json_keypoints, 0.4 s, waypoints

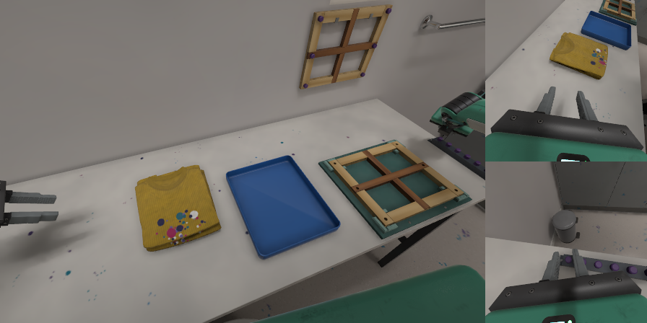R 586 -890 70, 30 -64 -71, -90 -43 1, 26. L 488 345 143, 27 -68 -68, -93 -37 1, 43. Base. Camera 132 -19 572, 67 -15 -72, -22 -97 0
{"right": {"points": [550.0, -813.9, 155.4, 606.2, -880.4, 69.8, 565.0, -900.1, 70.1]}, "left": {"points": [455.7, 427.4, 224.1, 458.7, 333.7, 142.9, 517.0, 357.1, 142.4]}, "base": [0.0, 0.0, 0.000]}

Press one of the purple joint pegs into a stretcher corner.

{"right": {"points": [551.2, -816.7, 143.5, 607.6, -883.3, 58.1, 566.4, -903.0, 58.4]}, "left": {"points": [455.4, 427.6, 224.1, 458.4, 333.8, 143.0, 516.8, 357.1, 142.5]}, "base": [0.1, 0.0, 0.000]}
